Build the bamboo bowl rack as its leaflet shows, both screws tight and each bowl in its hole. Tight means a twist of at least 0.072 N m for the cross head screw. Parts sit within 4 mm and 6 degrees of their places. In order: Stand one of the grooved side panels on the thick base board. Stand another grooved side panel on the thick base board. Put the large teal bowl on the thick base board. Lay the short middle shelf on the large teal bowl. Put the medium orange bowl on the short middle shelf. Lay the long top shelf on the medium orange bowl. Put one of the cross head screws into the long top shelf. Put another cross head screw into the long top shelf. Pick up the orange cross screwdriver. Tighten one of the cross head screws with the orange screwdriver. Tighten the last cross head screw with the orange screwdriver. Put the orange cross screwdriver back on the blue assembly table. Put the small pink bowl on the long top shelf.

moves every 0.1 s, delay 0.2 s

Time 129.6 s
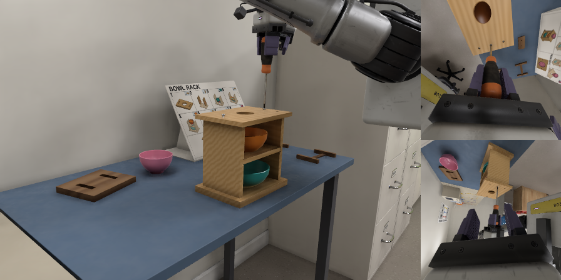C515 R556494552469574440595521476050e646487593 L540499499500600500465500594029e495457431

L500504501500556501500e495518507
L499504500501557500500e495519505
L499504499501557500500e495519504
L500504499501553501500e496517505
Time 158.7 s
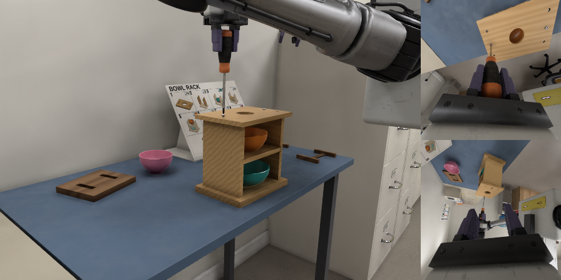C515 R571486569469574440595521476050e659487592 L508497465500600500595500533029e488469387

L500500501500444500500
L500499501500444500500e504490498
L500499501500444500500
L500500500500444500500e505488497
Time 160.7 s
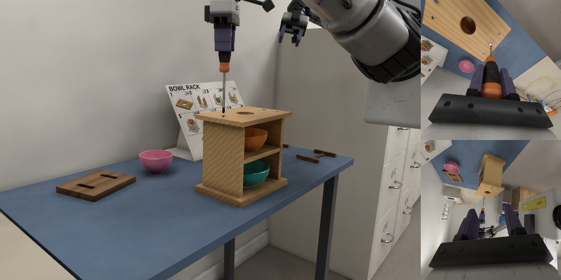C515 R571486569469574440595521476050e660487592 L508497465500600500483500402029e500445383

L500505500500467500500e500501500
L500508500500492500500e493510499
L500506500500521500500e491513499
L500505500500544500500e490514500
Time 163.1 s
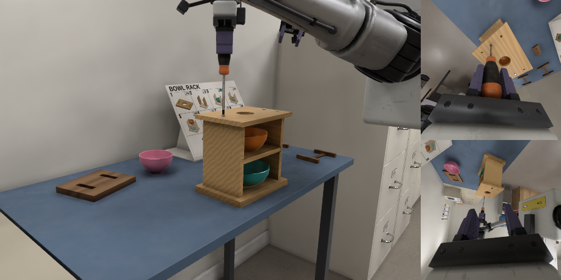C515 R571486569469574440595521476050e659487592 L508499465501600500517500599029e490464386

L501504500500557501500e496511503
L499504500500553500500e496511502
L500504500500534500500
L500504500500513500500
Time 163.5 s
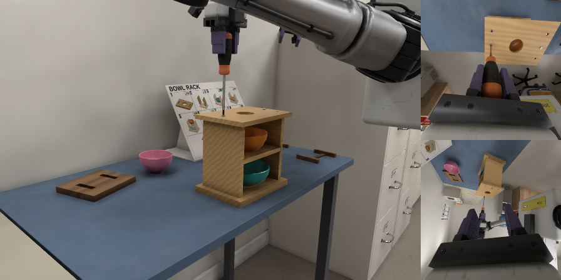C515 R571486569469574440595521476050e659487592 L508499465500600500584500554029e489468387

hold
hold
L500499500
L500495500500497500500
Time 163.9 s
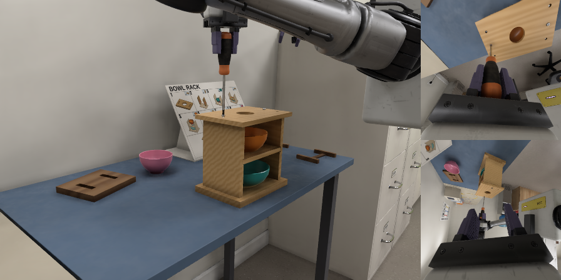C515 R571486569469574440595521476050e660487592 L508499465500600500596500527029e488470387

L500494500500478500500
L500497500500457500500e504490498
L500499500500446500500
L500499500500444500500
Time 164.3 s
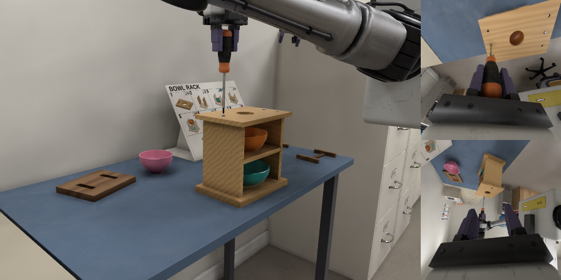C515 R571486569469574440595521476050e660487592 L508497465500600500592500540029e488469387

L500500501500444500500e504489498
L500500500500444500500
L500500500500444500500
L501500500500445500500e505489498
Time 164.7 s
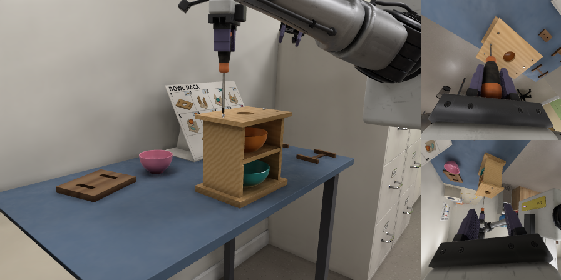C515 R571486569469574440595521476050e659487592 L508497465500600500534500594029e490465386

L500499501500444500500
L500499500500444500500
L500500500500444500500e505489498
L500500500500444500500
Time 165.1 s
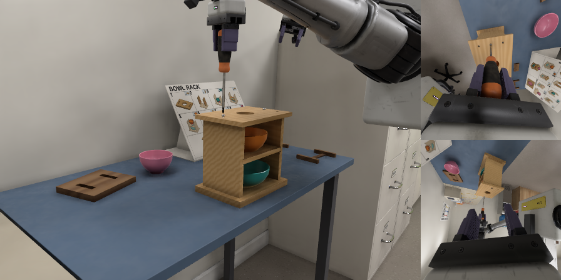C515 R571486569469574440595521476050e659487592 L508497465500600500445500584029e492460385

L498500500500445499500e506488498
L498500500500444499500
L500499500500444500500
L500500500500444500500e507487499
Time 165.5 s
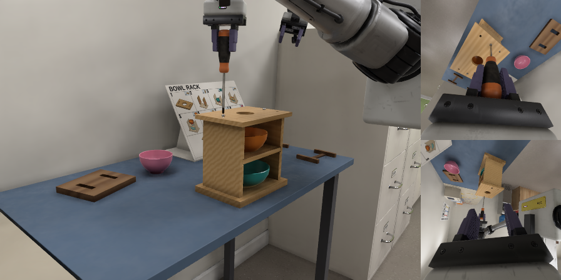C515 R571486569469574440595521476050e659487592 L507497465500600500401500516029e494456384

L500500500500445500500
L500499500500444500500
L500500499500444500500e508488499
L500500500500444500500
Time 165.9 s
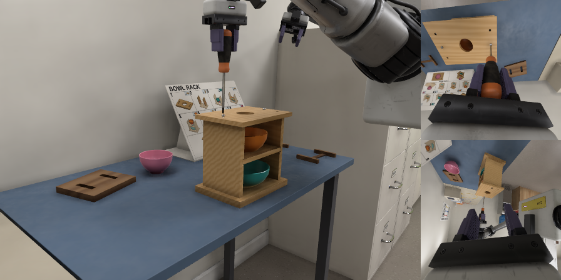C515 R571486569469574440595521476050e660487592 L508497465500600500421500438029e497451384

L501499500500444500500e510485500
L500499500500444500500
L500499500500444500500e510485500
L500501499500448500500e504494500
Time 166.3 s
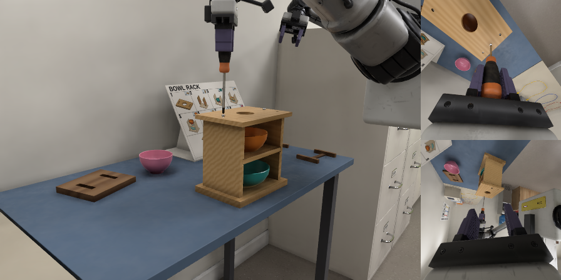C515 R571486569469574440595521476050e659487592 L508497465500600500482500402029e500445384

L500504500500467500500
L500508500500492500500
L500506500500521500500
L500505500500544500500
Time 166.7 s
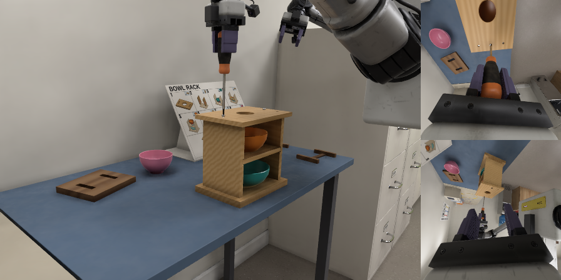C515 R571486569469574440595521476050e659487592 L508498465500600500550500414029e502442384

L500505500500555500500
L500504500500557500500e491515500
L500504500500557500500e492514500
L500504500500557500500e492514500
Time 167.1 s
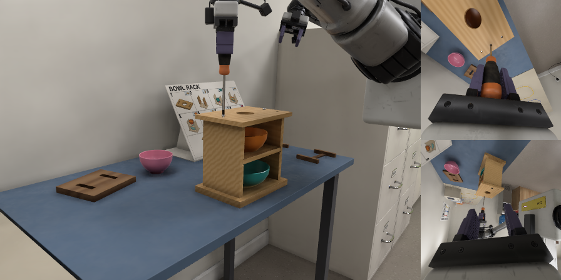C515 R571486569469574440595521476050e660487592 L508499465500600500490500400029e499447384

L499504500500557500500e492514501
L500504500500557500500e493513501
L501504500500557501500e493513501
L501504500500557501500e493513501
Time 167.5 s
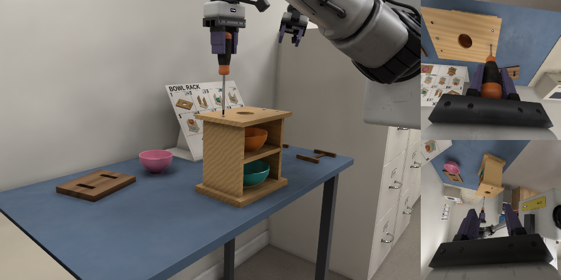C515 R571486569469574440595521476050e659487592 L507499465501600500420501440029e496452384

L499504500500556500500e494512501
L500504500500556500500e494512501
L501504498501557501500e496510500
L501504499501557501500e497507500
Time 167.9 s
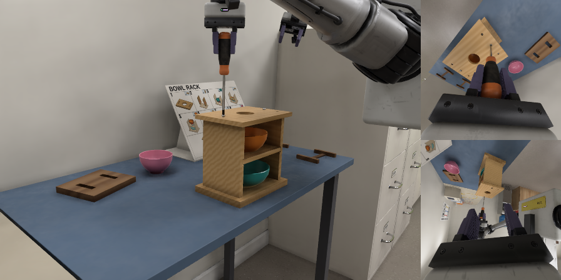C515 R571486569469574440595521476050e659487592 L508499465501600500402501518029e493457385

L499504500500557500500e496508501
L499504500500557500500e496509502
L501504500500557501500
L501504500500558501500
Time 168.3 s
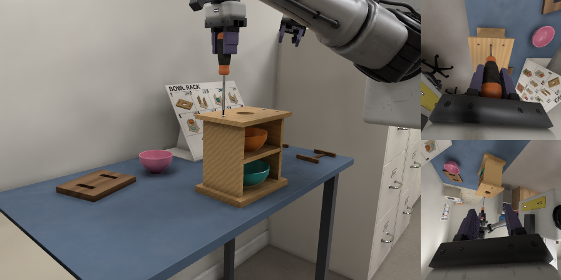C515 R571486569469574440595521476050e659487592 L508499465501600500447500585029e492460385

L499504500500557500500e495512501
L500504500500556500500e496510500
L501504498501557501500e497510500
L501504498501558501500e497511502
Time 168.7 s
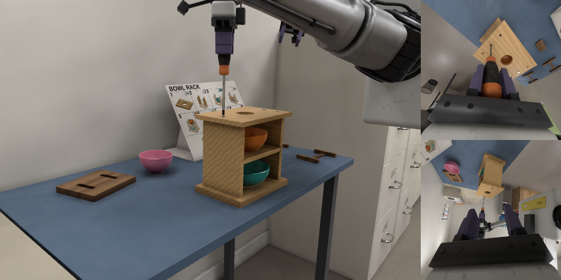C515 R571486569469574440595521476050e659487592 L508499465501600500527500596029e490464386

L499504500500557500500e496512502
L499504500500553500500e497509503
L500504500500534500500e498506502
Le499504501
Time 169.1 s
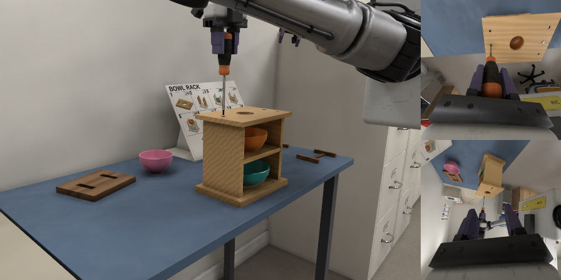C515 R571486569469574440595521476050e659487592 L508499465500600500584500554029e489468387

hold
L500504500500501500500
hold
hold
L500499500
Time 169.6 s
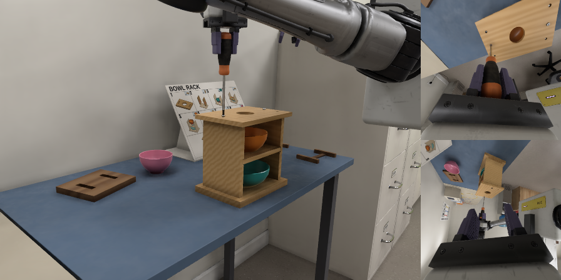C515 R571486569469574440595521476050e659487592 L508499465500600500596500527029e488470387

L500495500500497500500
L500494500500477500500
L500497500500456500500
L500499500500446500500e504489497
L501500500500445500500
